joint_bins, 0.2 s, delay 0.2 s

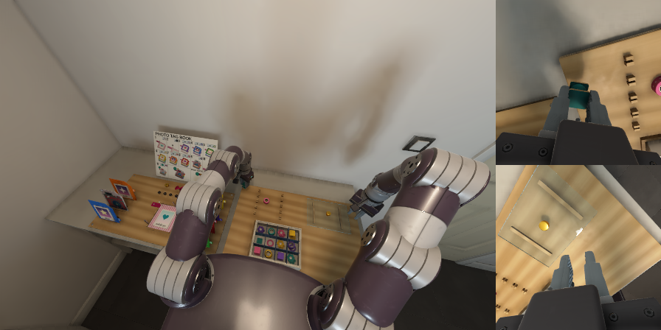R joints 25 49 -8 108 0 31 14, 444 -367 1025, 0 0 -100, -64 -77 0, 20. L joints -3 63 25 48 0 43 -24, 578 157 908, 1 0 -100, -46 -89 -1, 26. Torso joints 837. Base. Camera 22 16 1712, 65 14 -74, 21 -98 0

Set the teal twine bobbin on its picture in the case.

128 128 128 128 128 128 128 53 117 100 149 159 128 105 152 0 128 128 128 128
